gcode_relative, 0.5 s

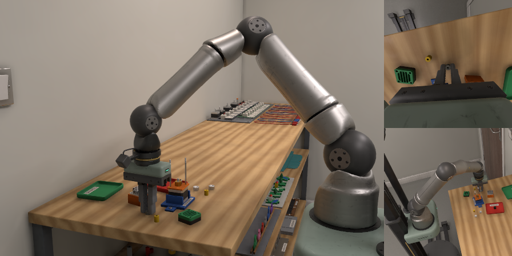R 502 147 16, 0 0 -100, 100 -10 0, 12. Camera 59 998 414, 35 -92 -20, -93 -36 0

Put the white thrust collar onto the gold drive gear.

G91 G1 X-5.1 Y-11.0 Z60.1 A0.0 B0.0 C0.0 S0.0
